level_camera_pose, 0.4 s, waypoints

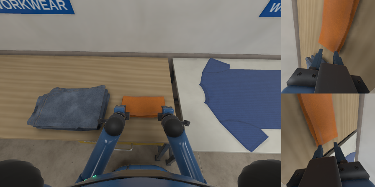R 132 658 339, 1 72 70, 2 -70 72, 38. L -100 657 345, 2 72 70, -1 70 -72, 37. Base. Head 0 55. Camera 1545, 0 82 57, 100 0 0
R533664335501572570502430572038 L475664336502572570499570428037 B500500500 E500500

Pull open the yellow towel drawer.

R533661333501574567502433574038 L475661335502574567498567426037 E501500
